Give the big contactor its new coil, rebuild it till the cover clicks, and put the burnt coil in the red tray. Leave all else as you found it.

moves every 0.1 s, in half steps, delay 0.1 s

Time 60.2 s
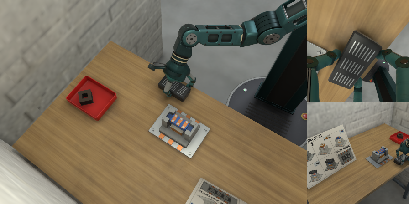C563 R511754397499600500558501581076t500452653i539523653m461523653e587696417

Ri496497500m499500500
R500500500i495497500
Rt500505499i494497499m506497499
Rt500517497i482489495m520488495
Rt500527493i470483487m532482488
Rt500530491i467481484m531482486
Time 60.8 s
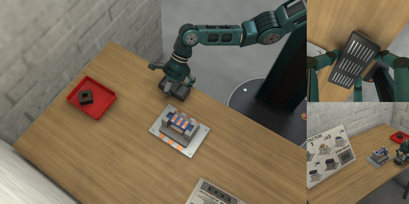C563 R511754397499600500558501581067t500452652i534520652m467519651e587696417

Rt500532491i470482486m525485489
Rt500531492i476485489m520488492
Ri481486491m517488493
Ri481486491m517488493
Ri481485491m516487493
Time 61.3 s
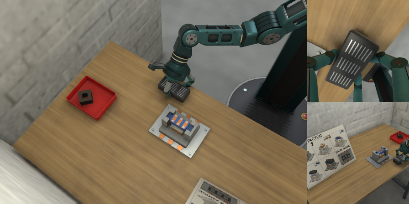C563 R511754397500600500558500581058t500450652i527516650m473516650e587696417

Ri482484491m516486493
Ri482483491m516486493
R500496500i483482490m515485492
Ri483482491m515484492
Ri484481491m515484492
Ri484481490m514483492
Rt500533491i484480490m513483492
R500488500i485480491m513483492
R501466498i485480491m512483493
